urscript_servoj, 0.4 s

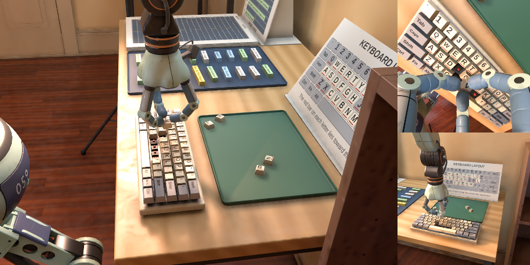R joints -5 11 131 -2 27 78, 327 31 67, 0 0 -100, 33 -95 0, 14, tips 0 -14 131, 14 7 132, -14 6 132. Torso joints 211. Base. Camera 325 -637 480, 8 83 -55, 100 -9 1
servoj([-0.0873, 0.1987, 2.2915, -0.0316, 0.4707, 1.3534])
rq_move(230)
set_thumb([0.000, -0.014, 0.131])
set_index([0.014, 0.007, 0.132])
set_middle([-0.014, 0.006, 0.132])
set_torso([0.211])
set_base([0.000, 0.000, 0.0000])

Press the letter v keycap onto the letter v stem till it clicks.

servoj([-0.1037, 0.2306, 2.3790, -0.0411, 0.3517, 1.6535])
rq_move(255)
set_index([0.011, 0.007, 0.130])
set_middle([-0.011, 0.006, 0.131])
set_base([0.000, 0.000, 0.0001])
